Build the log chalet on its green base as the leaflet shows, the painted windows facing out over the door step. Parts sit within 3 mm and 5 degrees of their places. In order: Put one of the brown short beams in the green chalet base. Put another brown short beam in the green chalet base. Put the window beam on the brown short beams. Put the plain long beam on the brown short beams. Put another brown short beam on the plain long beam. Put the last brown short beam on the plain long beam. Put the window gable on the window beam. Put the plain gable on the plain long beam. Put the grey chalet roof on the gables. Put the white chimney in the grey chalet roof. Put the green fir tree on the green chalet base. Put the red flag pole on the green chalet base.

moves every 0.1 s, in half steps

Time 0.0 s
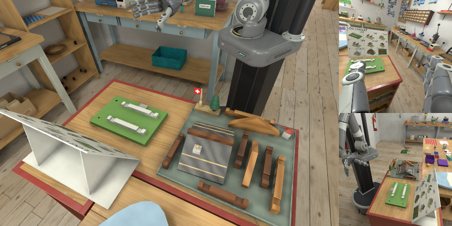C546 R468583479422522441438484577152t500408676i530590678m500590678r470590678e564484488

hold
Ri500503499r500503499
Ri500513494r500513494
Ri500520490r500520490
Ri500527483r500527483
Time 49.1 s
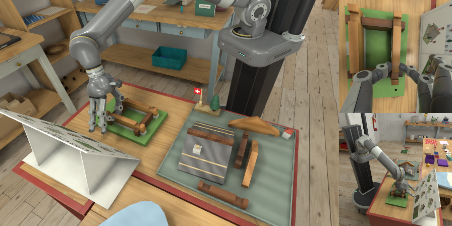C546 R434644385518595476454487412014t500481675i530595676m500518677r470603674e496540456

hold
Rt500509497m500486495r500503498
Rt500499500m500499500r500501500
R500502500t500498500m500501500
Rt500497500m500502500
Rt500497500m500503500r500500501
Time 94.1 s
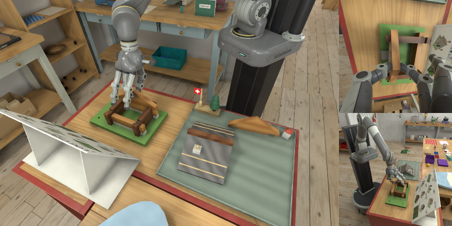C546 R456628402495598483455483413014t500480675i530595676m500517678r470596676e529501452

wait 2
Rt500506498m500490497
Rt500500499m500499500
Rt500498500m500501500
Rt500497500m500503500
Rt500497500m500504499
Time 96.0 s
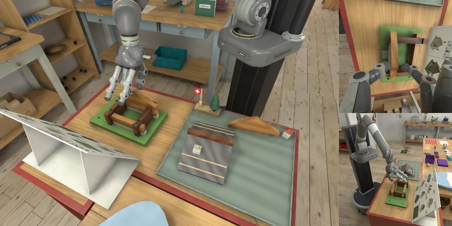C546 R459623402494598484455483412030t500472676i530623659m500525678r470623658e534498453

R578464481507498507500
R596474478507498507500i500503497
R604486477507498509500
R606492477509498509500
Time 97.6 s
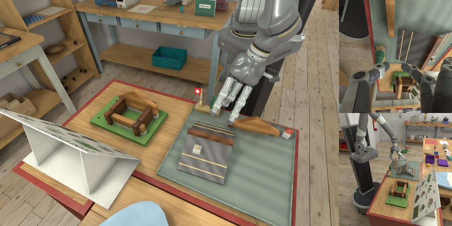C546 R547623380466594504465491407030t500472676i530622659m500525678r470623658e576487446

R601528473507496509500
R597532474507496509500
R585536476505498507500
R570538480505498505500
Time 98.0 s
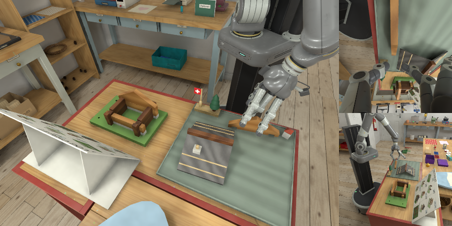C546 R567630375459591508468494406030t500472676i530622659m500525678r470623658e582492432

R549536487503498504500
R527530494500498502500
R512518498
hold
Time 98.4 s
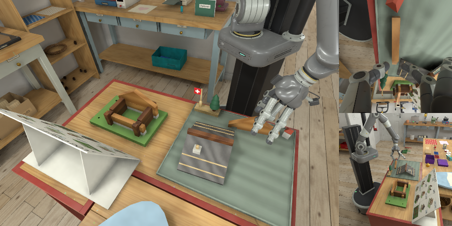C546 R575636373457590509469495405030t500472676i530622659m500525678r470623658e585497425

hold
hold
hold
R500512500
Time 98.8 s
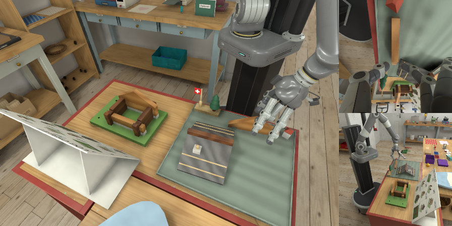C546 R575636373457590509469494405030t500472676i530622659m500525678r470623658e585496425

R500522500
R500528500
R500530500
R500526502
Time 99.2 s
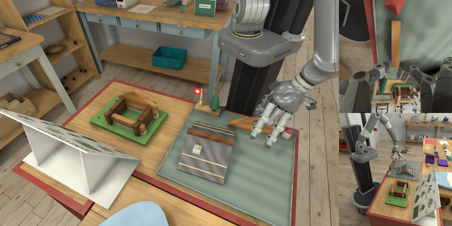C546 R575642373457590509469495405030t500472676i530622659m500525678r470623658e586499421

R500516500
R500508500
hold
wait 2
Rt500509500i500502498m500492500
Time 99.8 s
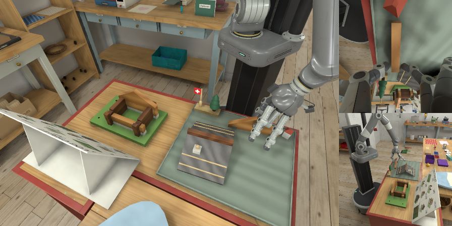C546 R575644373457590509469494405030t500472676i530622659m500525678r470623658e586500419

Rt500502499m500497499r500501499
Rt500507498i500500499m500491497r500499501
Rt500505500i500503497m500495500r500501498
Rt500504500m500498501
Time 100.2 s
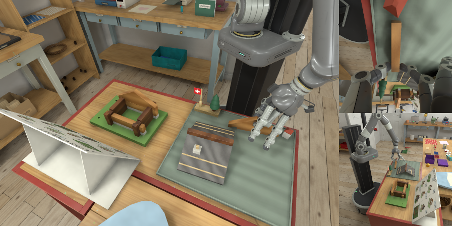C546 R575644373457590509469494405017t500478675i530619662m500518677r470622659e586500419

Rt500501500m500499500r500502498
Rt500505497i500501499m500490495r500500499
Rt500510496i500497503m500482492r500497503
Rt500511496i500494505r500494505
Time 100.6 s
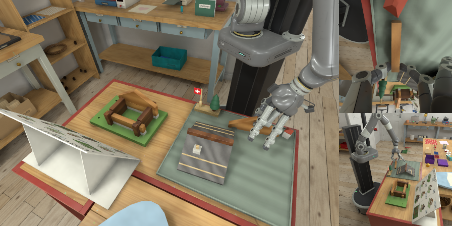C546 R575644373457590509469495405015t500479675i530618663m500517677r470617663e586500419

Rt500512496i500493505m500482493r500494505
Ri500493505r500493505
Ri500495504
Ri500494504r500496503
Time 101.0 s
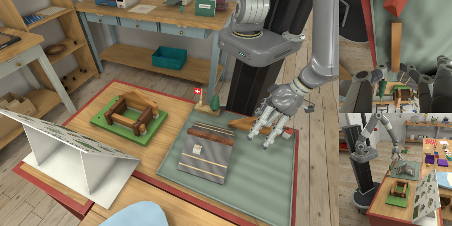C546 R575644373457590509469495405014t500480675i530611668m500517677r470610669e586500419

R500490500i500496502r500496503
R498474500
R486460502i500503498r500499500
R466450503
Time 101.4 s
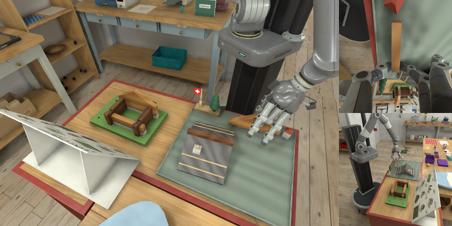C546 R574639373457590509469494405014t500480675i530602674m500517677r470606671e585498423

R442448504502502500500
R422452505502504500500r500496502
R408460505r500493504
R402464504500504500500
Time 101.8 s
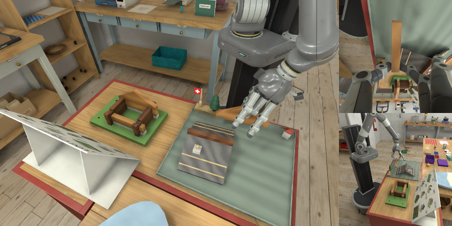C546 R558629373458590510467495406014t500480675i530604673m500517677r470603672e579493432

R402470504500504502500r500495503
R400474504500504502500
R398476505500504500500
R396476505500504500500
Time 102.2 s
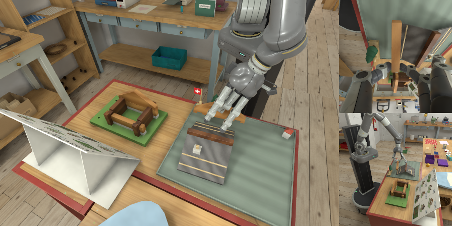C546 R535623375458590511464495407014t500480675i530604673m500517677r470599675e573491436

R398480505500504502500
R400484504498504502500
R398484505498504502500
R396484507
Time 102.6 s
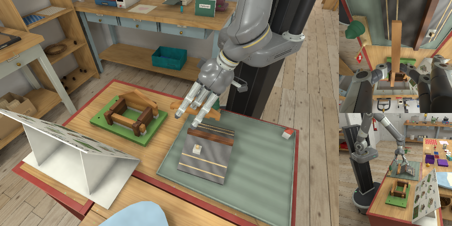C546 R513619376458590512462495408014t500480675i530604673m500517677r470599675e567491437

R398488505500504500500
R398490505500504500500
R396492505498504502500
R396492507498504502500
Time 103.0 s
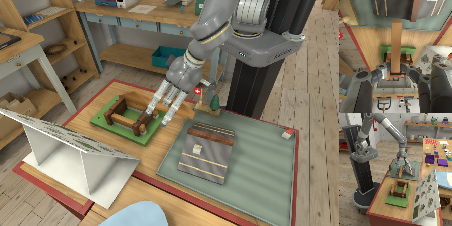C546 R490617377459590514459495409014t500480675i530604673m500517677r470599675e558494435

R396494505
R396498505500502500500
R398500505500504500500
R398504505498504502500
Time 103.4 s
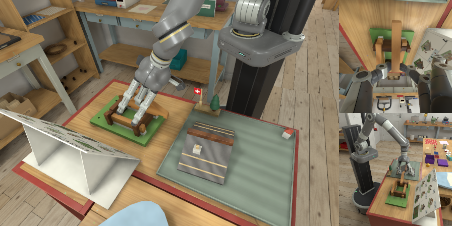C546 R467617378460590515456496410014t500480675i530604673m500517677r470599675e548500431

R404510506498504502500
R416514506
R436520503
R460524502498500502500
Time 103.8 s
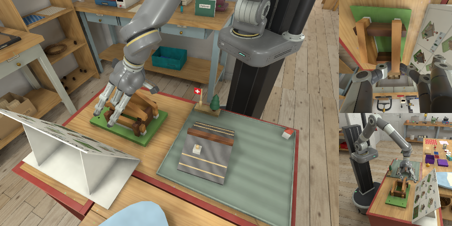C546 R448620379460590516454495411014t500480675i530604673m500517677r470599675e537508428

R480520501
hold
R500500500
hold
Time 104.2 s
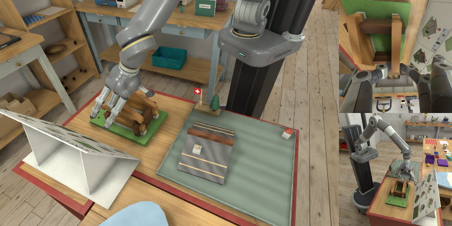C546 R446622379459590515454494411014t500480675i530604673m500517677r470599675e535510427

R500500500
hold
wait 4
R500504500502502500500
R498510500504502497500
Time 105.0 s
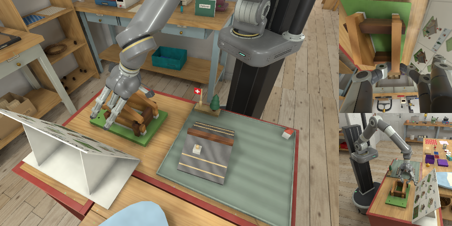C546 R446623379459590517454495412014t500480675i530604673m500517677r470599675e535510427

R498512498
R500510500
R502510502
R500512500
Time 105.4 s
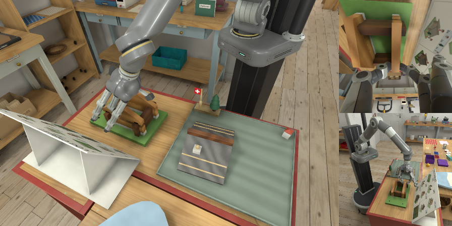C546 R446626379460590517453496412014t500480675i530604673m500517677r470599675e534512426

R500512500
R500512500
R500510500
R500510500
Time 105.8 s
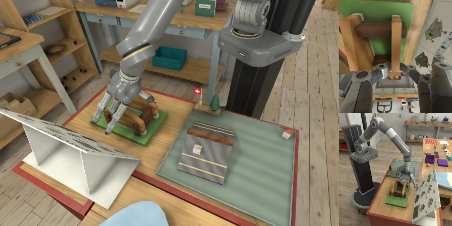C546 R445629379460590517454496412014t500480675i530604673m500517677r470599675e533513425

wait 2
R500502500t500509497m500486495
Rt500503499i500501499m500495498
Rt500499500i500501500m500501500
Rt500498500i500501500m500502500
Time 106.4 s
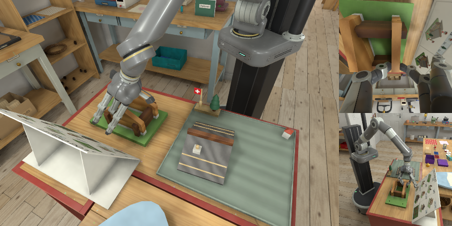C546 R445629379460590517454496412016t500479675i530603674m500518677r470599675e533513424

Rt500497500m500503500
Rt500496500m500503500
Ri500501499r500502499
Rt500497500i500509494m500503500r500511494
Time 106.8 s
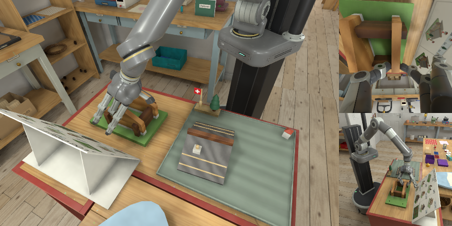C546 R445629379460590517454496412023t500475675i530603673m500522677r470599675e533513424

R500496500t500498500i500512492r500518488
R502482500t500498500i500517487m500503501r500516489
R506464499
R525452492503500504500i500509493
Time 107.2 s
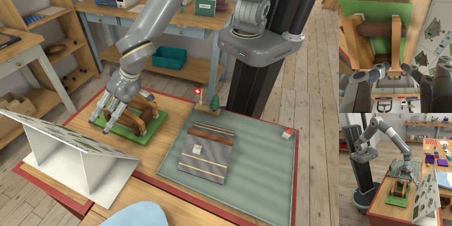C546 R446625379460590517454496412028t500473675i530615665m500525678r470614666e535511426

R540450486503498506500i500508493r500506495
R531468489i500509492
R512490498i500505496r500505496
Ri500505496r500505496
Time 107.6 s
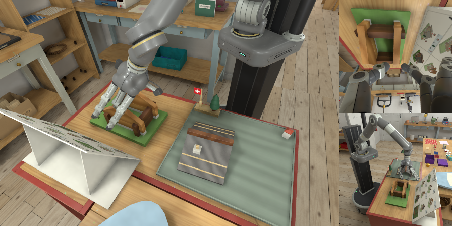C546 R452618377457589517455496411029t500473675i530621661m500525678r470617664e540507426

Ri500504496r500505496
R508496497t500502500m500498500r500506494
R542488486503500504500i500501499m500495499r500504496
R581478472505498509500i500503497m500498500r500504496
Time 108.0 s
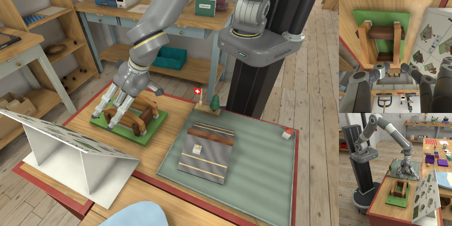C546 R455618376457588518454496411026t500474675i530621660m500523678r470620661e543506426

R604478463506496511500t500504499i500503498m500494498r500503497
R606488464506496511500t500499500i500504496m500501500r500505496
R602498467506498511500t500500501i500503497m500502501
R602502465506498511500
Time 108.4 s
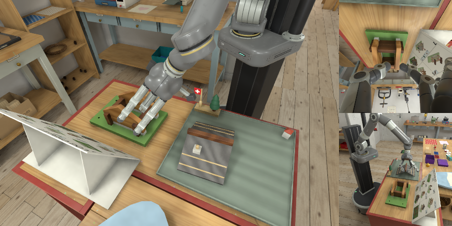C546 R478614368449583520457495410024t500475675i530624658m500522677r470622660e557501424

R604508463506498511500
R602512463505498509500
R602514465505496509500
R602520465506496511500r500502498
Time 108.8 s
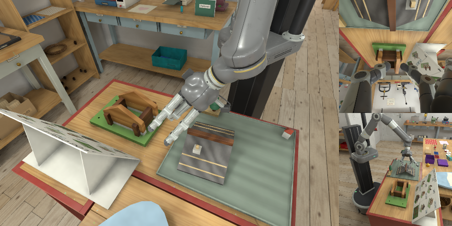C546 R500616360442578521460495409025t500475676i530624657m500523678r470623659e568502419

R600526465506498511500
R596530464505498509500
R585534470503498510500r500503497
R571538476503498508500
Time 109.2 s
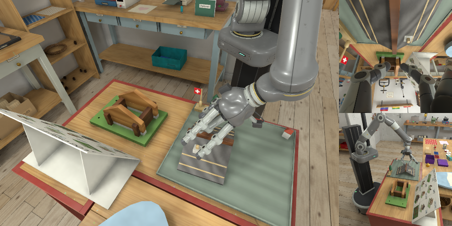C546 R521623353435572523462495408025t500475676i530624657m500523678r470622659e578507410

R548538483503498504500
R525536490502498502500
R508520497
R502506500
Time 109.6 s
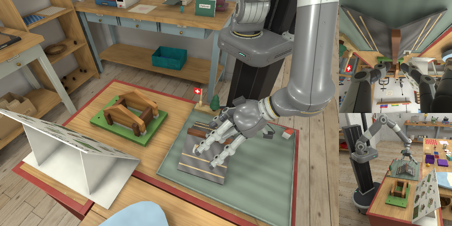C546 R528630350433570523463495407025t500475676i530624657m500523678r470622659e582513405

hold
hold
hold
R502518502
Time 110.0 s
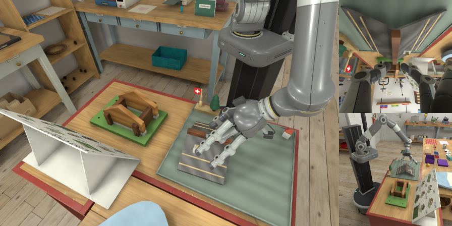C546 R528630350433571523463495407025t500475676i530624657m500523678r470622659e582512405

R502536502498500500500
R500538500
R500530500
R500516500
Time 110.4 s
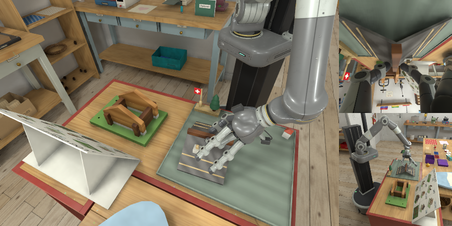C546 R528637350433571523463495407025t500475676i530624657m500523678r470622659e582516402

hold
hold
hold
Rt500506500m500495500r500502498
hold
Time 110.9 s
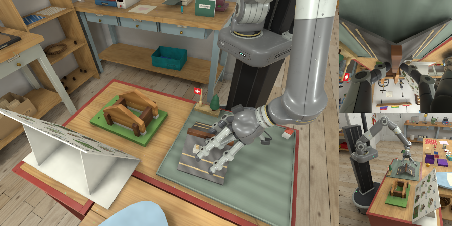C546 R528638350433571522463494407021t500477676i530624657m500521678r470622659e582516402

Rt500506500m500495500
Rt500506500m500495500
Rt500501500m500495500
Rt500502499m500499499
Rt500509496i500497502m500488495r500502499
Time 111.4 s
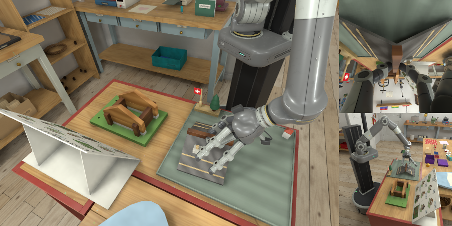C546 R528638350433571522463494407013t500480677i530624657m500517679r470621660e582516402

Rt500517493i500493506m500477489r500498502
Rt500522490i500492506m500469484r500494505
Ri500492506r500492506
Ri500492506r500492506
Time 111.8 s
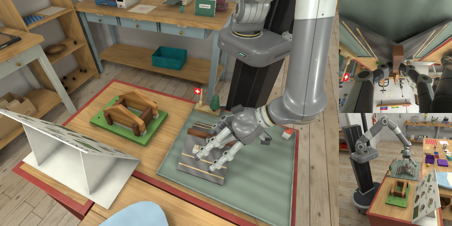C546 R528638350433571522463494407009t500483675i530616664m500516678r470617664e582517402

Ri500492505r500492506
Ri500492505r500492505
Ri500492505
Ri500492505
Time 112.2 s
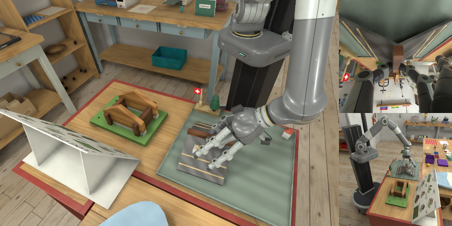C546 R528638350433571522463494407009t500483675i530606670m500516678r470606671e582516402

R500490500i500492504r500494503
R498472502i500491504r500493504
R489456506500496500500
R473442510500488500500i500496502r500495502
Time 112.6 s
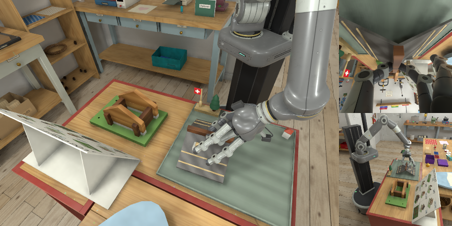C546 R527632350433571522464494407009t500483675i530596675m500516678r470600674e582513405

R452436517500482500500
R433436526500474500500
R422440532500468500500r500497501
R418442532500466500500
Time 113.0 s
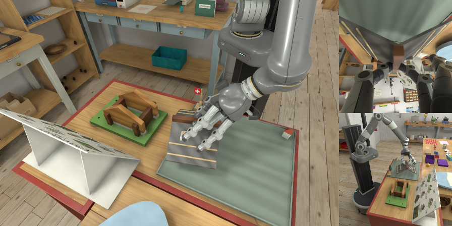C546 R513619355430571508483494402009t500483675i530595676m500516678r470596675e577501418

R420448532500466500500
R422454532500464500500
R422458534500464500500
R426460533500464500500
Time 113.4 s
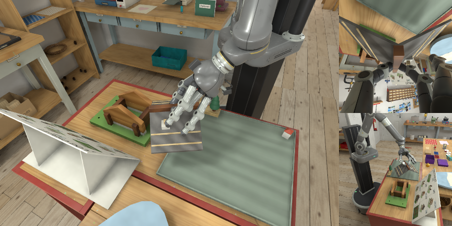C546 R496609362430571489510495401009t500483675i530595676m500516678r470594676e572492435

R428462533500464500500
R432466534498464500500
R432470536498464500500
R436472535500464500500
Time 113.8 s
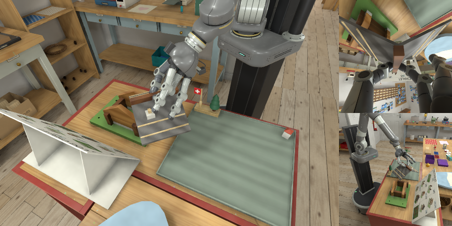C546 R481602368436571470537495407009t500483675i530595676m500516678r470594676e569487448

R450478531500472500500
R471486520498484500500
R485494508498490500500
R489496506500494502500
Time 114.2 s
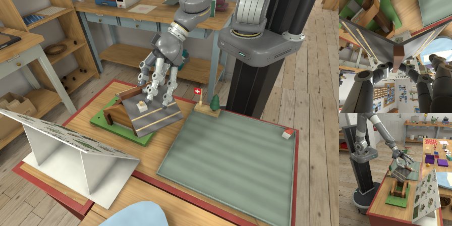C546 R473599373442571460551494414009t500483675i530595676m500516678r470594676e568486453

R487494508500494502500
R487494508500494500500
R489494508500492500500
R489496508500492500500e486498514
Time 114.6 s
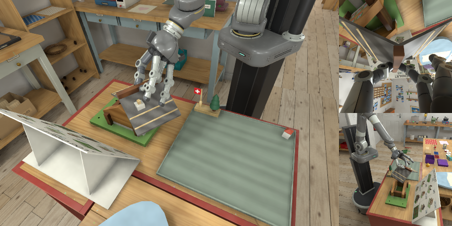C546 R471598374443571458556495417009t500483675i530595676m500516678r470594676e567486454

R489496510500494500500e479498521
R488496512498494500500e479500523
R489494510498492498500e479500525
R488494512500488498500e478500527
